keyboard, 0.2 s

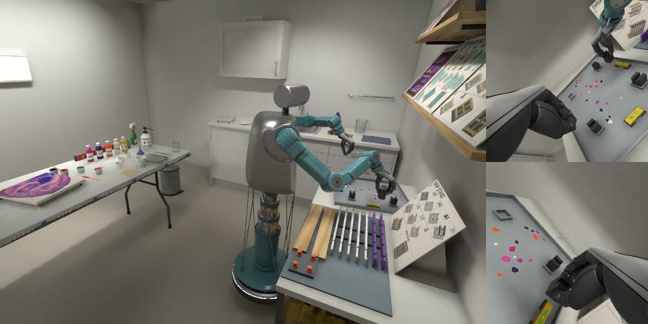R 792 637 1266, -1 100 -1, 98 1 -19, 25, tips 15 26 124, 21 66 125, 4 67 125. L 685 527 1579, 0 100 0, -93 0 37, 0, tips 14 -42 123, 21 -50 125, 4 -49 124. Base. Camera 738, 1 36 93, 100 -3 0

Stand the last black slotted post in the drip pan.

R> d28 f9 w38 x15
